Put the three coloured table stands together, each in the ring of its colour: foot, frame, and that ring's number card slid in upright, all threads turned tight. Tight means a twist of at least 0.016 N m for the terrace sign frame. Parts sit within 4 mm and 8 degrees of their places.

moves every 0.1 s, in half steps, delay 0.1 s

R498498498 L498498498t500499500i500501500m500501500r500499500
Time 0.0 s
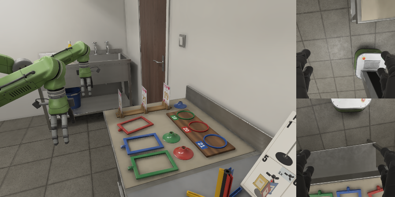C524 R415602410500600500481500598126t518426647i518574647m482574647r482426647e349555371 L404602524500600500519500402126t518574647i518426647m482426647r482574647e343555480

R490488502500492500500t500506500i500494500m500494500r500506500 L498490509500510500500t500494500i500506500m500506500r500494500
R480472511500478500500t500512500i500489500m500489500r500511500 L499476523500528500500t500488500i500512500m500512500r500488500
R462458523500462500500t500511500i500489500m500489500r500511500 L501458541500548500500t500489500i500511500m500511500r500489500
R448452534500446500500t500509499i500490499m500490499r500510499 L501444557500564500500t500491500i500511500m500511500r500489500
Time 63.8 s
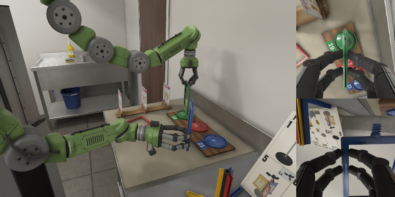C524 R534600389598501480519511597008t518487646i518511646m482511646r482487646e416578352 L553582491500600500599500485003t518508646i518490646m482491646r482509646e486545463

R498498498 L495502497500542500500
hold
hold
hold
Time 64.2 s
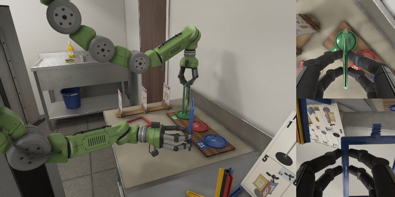C524 R534600388598499480520510597008t518487646i518511646m482511646r482487646e416578353 L553582491500600500587500452003t518508646i518490646m482491646r482509646e486545463

L497500497t500489495i500517493m500516493r500484493
Lt500501500i500501500m500501500r500499500
L497498497i500499500m500499500r500501500
L497496497t500501500i500499500m500499500r500501500
L497488497500496500500t500501499i500498499m500499499r500501499
L495478497500488500500t500502499i500498499m500498499r500502499
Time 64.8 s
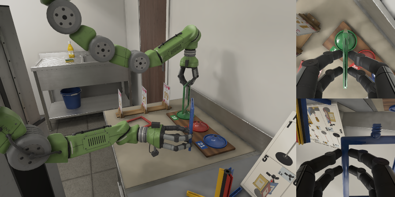C524 R534600388598499480520510597008t518487646i518511646m482511646r482487646e416578353 L553582491499600500588500452008t518511646i518487647m482488647r482512646e486545463

L496466499500464498500t500508500i500492500m500492500r500508500
L496464499500438500500i500494501
Re502502502 L495476497500412500500e495456497
Re502504502 L495490497500394500500e490454494
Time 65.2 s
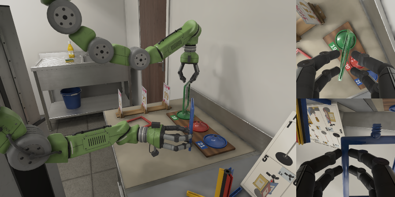C524 R534600388598499480520510597008t518487646i518511646m482511646r482487646e416578353 L553576491500600500599500483022t518518646i518481647m482481646r482519646e486541463

L496496499502386500500t500501500i500499500
L498496498502384500500
L498496498500384500500
L498498498500384500500
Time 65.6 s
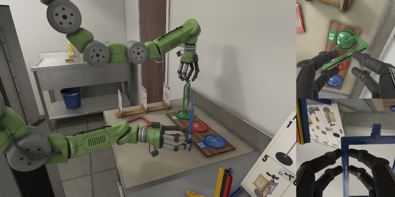C524 R534600388598499480520510597008t518487646i518511646m482511646r482487646e416579353 L553576491500600500584500554024t518520646i518480647m482480646r482520646e484534462

L498498498500384500500
L497496497500384500500
L495496497500384500500
L496498499500384500500
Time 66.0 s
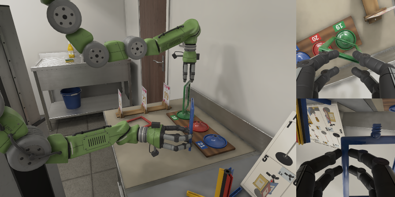C524 R534600388598499480520510597008t518487646i518511646m482511646r482487646e416579353 L553576491500600500513500599024t518520646i518480647m482480646r482520646e483529462

L498498498500384500500e502486500
L498496498500386500500
L498498498500402500500
L498498498500426500500
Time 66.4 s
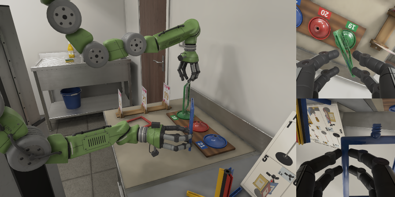C524 R534600388598499480520510597008t518487646i518511646m482511646r482487646e416579353 L553576491500600500427500568024t518520646i518480647m482480646r482520646e483525461

L495498497500458500500
hold
hold
L498496498
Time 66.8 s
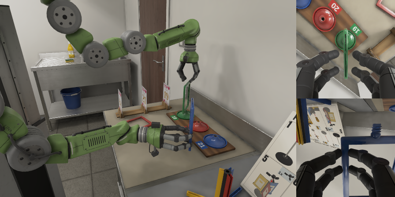C524 R534600388598499480520510597008t518487646i518511646m482511646r482487646e416579353 L553576491500600499412500547024t518520646i518480647m482480646r482520646e482523461

L498500498t500498500i500503500m500502500r500498500
L498514498t500496500i500505500m500505500r500496500
L498526498i500505500r500496500
L496528499t500496500i500505500m500505500r500495500
L496520499t500496500i500505500m500505500r500495500
